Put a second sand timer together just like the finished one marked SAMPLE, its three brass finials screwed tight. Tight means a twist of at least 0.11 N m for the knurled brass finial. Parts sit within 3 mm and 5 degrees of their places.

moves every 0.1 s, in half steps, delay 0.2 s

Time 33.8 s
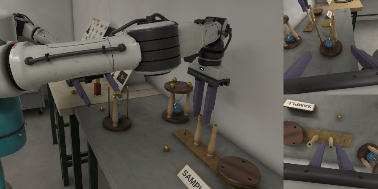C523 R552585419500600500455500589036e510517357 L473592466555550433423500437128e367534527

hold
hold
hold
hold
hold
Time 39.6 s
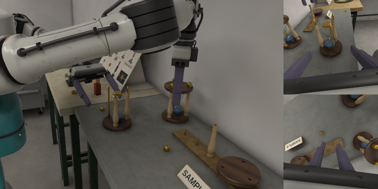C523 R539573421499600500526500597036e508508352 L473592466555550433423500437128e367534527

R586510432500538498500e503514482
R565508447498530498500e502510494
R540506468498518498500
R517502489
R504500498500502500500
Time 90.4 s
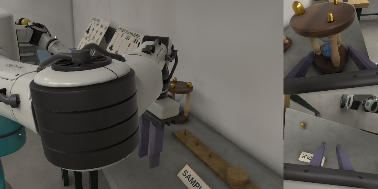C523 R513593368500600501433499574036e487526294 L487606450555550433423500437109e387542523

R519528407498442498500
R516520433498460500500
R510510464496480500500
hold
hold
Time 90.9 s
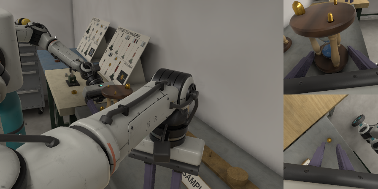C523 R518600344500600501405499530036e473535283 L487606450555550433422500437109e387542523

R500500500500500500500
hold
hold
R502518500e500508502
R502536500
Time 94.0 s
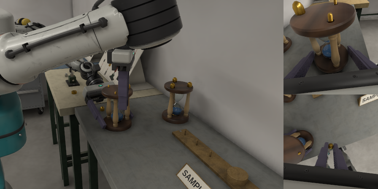C523 R491572422500600499511499401017e506502350 L487606450555550433422500437109e387542523

R474486583502442500500e488500581
R483514551504466500500
R495518522504484500500
hold
R500500502
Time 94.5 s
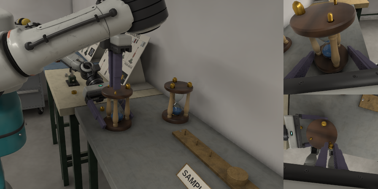C523 R484570441500600500555500416017e503502369 L487606450555550433422500437109e387542523

hold
R500502500
R502508500
R502516500
R500518500
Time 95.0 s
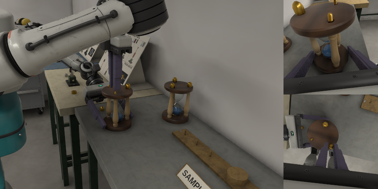C523 R484570442500600500555500416017e503502369 L487606450555550433422500437109e387542523

R500516500
R500510500500500500500
R500504502500508500500
R500502502500548500500e496490500
R500502502500590500500
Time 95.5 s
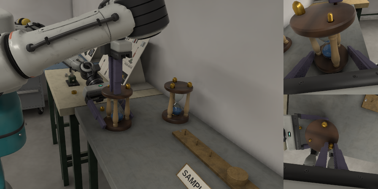C523 R484573441500600500553500415017e504504369 L487606450555550433422500437109e387542523

R500502502500610500500e490476499
R500502500500614500500
R500502500500614500500e488476499
R500502500500614500500
R500502500500614500500e486474501
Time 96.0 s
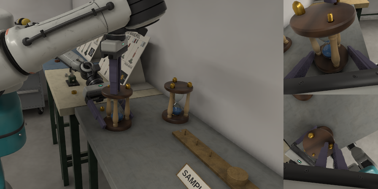C523 R484573442500600500460500409017e501498369 L487606450555550433422500437109e387542523

R500502500500614500500
R500502500500614500500e484472501
R500502500500614500500
R498502500500614500500e482470503
R498502500500614500500
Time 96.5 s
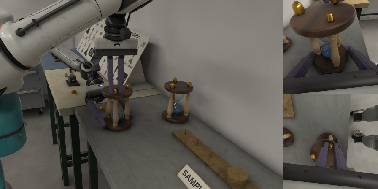C523 R484573442500600500400500493017e497491369 L487606450555550433422500437109e387542523

R498502500500614500500e476470505
R498502500500614500500
R498502500500614500500e472468507
R498502500500614500500e480476505
R498502500500614500500e490488503
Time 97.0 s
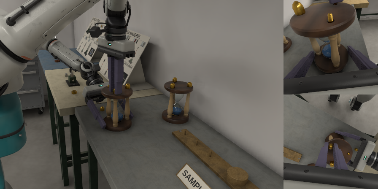C523 R484574442500600500446500584017e491483370 L487606450554550433422500437109e387543523

R498502500500614500500e498496502
R498502500500614500500e502502500
R498502502500614500500
R498502502500614500500e496498502
R498500502500606500500
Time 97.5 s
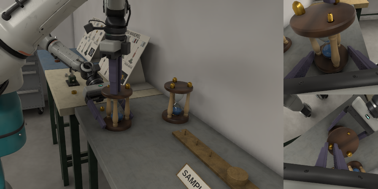C523 R484574441500600500549500587017e489480371 L487606450554550433422500437109e387543523

R498502502502566500500
hold
hold
R500500502500500500500
hold
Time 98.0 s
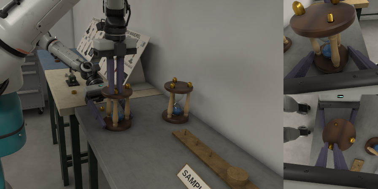C523 R484574441500600500586500552017e487479371 L487606450555550433422500437109e387543523

R500502502500498500510
hold
hold
hold
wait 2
R500498500500492500500
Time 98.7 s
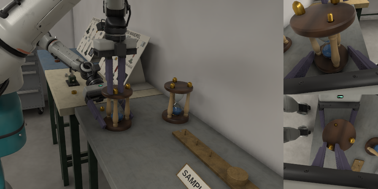C523 R484574442500600500586500552027e487479372 L487606450555550433422500437109e387542523

R500498500500452500500
R500500500500410500500
R500502498500390500500e528530491
R500500500500386502500
R500500500500386502500e524528495
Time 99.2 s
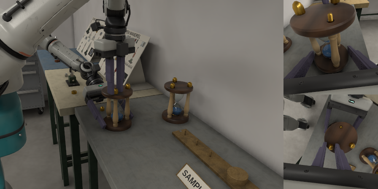C523 R484574442500600500554500584027e492484370 L487606450555550433422500437109e387542523

R500500500500386500500
R500500500500386500500
R500500500500386500500e516528497
R500500500500386500500
R500500500500386500500
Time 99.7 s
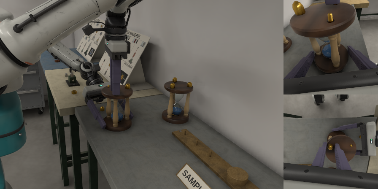C523 R484574442500600500451500587027e498492369 L487606450555550433422500437109e387542523

R500500500500386500500e514524499
R500500500500386500500
R500500500500386498500e510520501
R500502500500386498500
R500500500500386500500e508520500
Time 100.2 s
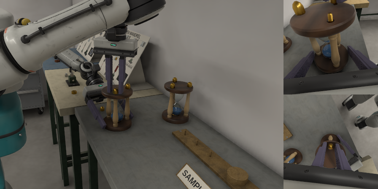C523 R484573442499600500400499498027e502499369 L487606450555550433422500437109e387542523

R500500498500386500500
R500500500500386500500
R500500500500386500500e506518504
R500500500500386500500
R500500500500386500500e504514504
